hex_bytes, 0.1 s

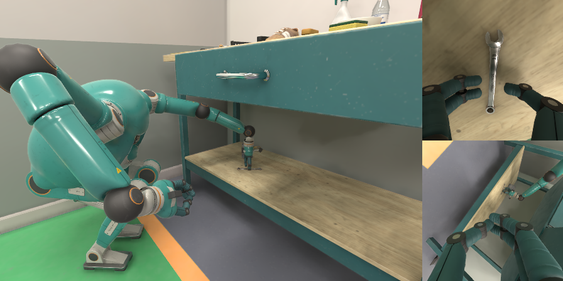R -74 340 565, 42 43 80, -24 -79 56, 0, tips 0 -6 144, 12 2 146, -12 2 146. L 213 589 1286, 0 100 0, -3 0 -100, 34, tips 0 26 130, 12 -24 130, -12 -24 130. Camera 599, -1 30 95, 100 3 0

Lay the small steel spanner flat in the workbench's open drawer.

800800800800800800FFF800800800800800800800800800803804831800800800BB1800800800800800800800800800
